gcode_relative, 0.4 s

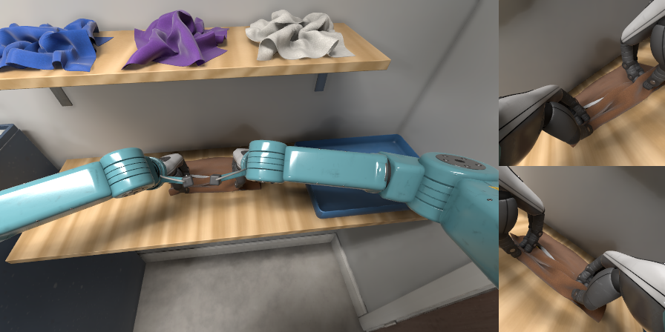R 540 -22 24, 4 17 -98, 100 -1 4, 1, tips 16 38 122, 21 54 124, 5 54 121. L 543 114 21, 3 -17 -98, -100 0 -3, 6, tips 16 -36 123, 21 -55 125, 5 -59 124. Base. Camera 165 -9 491, 67 -8 -74, -12 -99 0

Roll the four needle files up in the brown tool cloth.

T1 G91 G1 X0.0 Y0.0 Z0.0 A0.0 B0.0 C0.0 S1.2
T1 M100 (thumb) 0.1 -1.5 0.6
T2 G91 G1 X0.0 Y0.0 Z0.0 A0.0 B0.0 C0.0 S0.0
T2 M100 (thumb) -0.3 -1.0 -0.1
T2 M100 (index) 0.2 1.3 -0.1
T2 M100 (middle) 0.0 1.3 -0.4
